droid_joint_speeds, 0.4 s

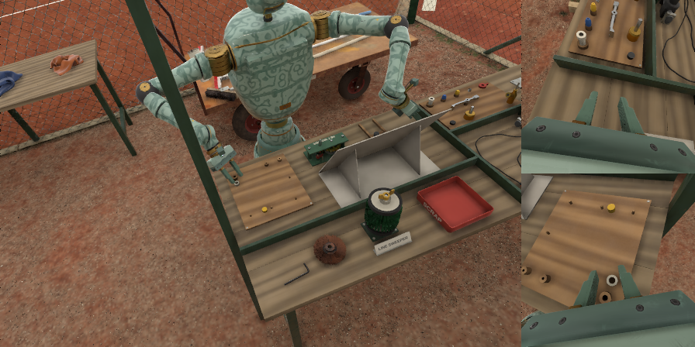R joints 97 89 -116 123 -128 36 11, 441 -361 47, 55 27 -79, 44 -90 0, 36. L joints 104 45 -120 91 -151 113 98, 525 416 75, 4 63 -77, 100 -7 -1, 37. Torso joints 321. Base. Camera 1354 -483 1025, -66 16 -73, 39 91 -15

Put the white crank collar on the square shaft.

[-0.01, 0.02, 0.00, -0.03, 0.09, -0.06, -0.11, 0.67, 0.00, 0.00, 0.00, 0.00, 0.00, 0.00, 0.00, 0.66, 0.000, 0.000, 0.000, 0.000]
